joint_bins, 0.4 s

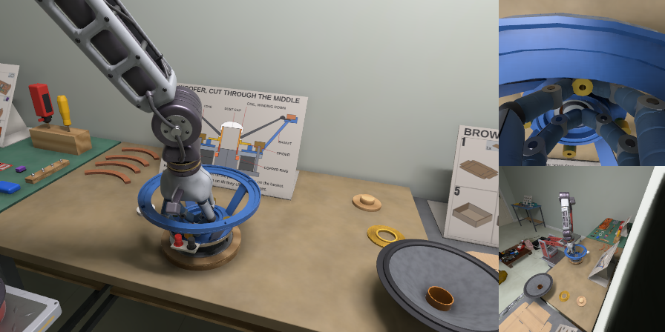R joints 52 13 131 19 31 -168, 596 -296 83, 19 3 -98, -18 98 0, 13, tips 18 -13 145, 18 16 145, -18 4 146, -18 -5 145. Torso joints 330. Base. Camera 108 -533 488, 87 21 -45, 26 -96 5

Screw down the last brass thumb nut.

125 126 131 119 118 194 0 128 128 128 128 128 128 128 128 128 128 128 128 128 128 128 128
